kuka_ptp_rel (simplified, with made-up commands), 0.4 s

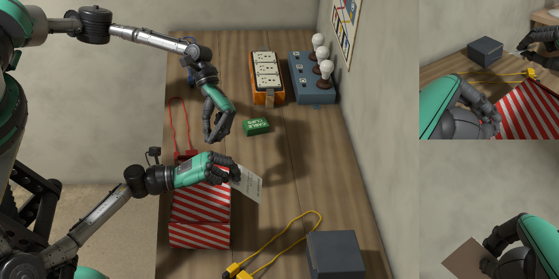R joints 26 26 -49 103 -62 -51 87, 600 -78 201, 88 -4 -47, 47 0 88, 0, tips 15 44 123, 23 56 123, 7 53 124, -10 43 56, -22 42 51. L joints 63 44 -63 83 103 -52 5, 551 87 179, -30 -54 -79, -87 50 0, 0, tips 15 -41 124, 23 -50 125, 7 -50 125, -10 -41 61, -21 -40 55. Torso joints 322. Base. Camera 521 -1039 1155, 2 75 -66, 100 -3 0

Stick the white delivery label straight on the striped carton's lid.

R: PTP_REL {A1 -7.24, A2 -4.92, A3 -7.54, A4 5.21, A5 -12.05, A6 -9.94, A7 -0.59}
L: PTP_REL {A1 0.00, A2 0.01, A3 -0.01, A4 0.05, A5 -0.02, A6 0.01, A7 0.04}
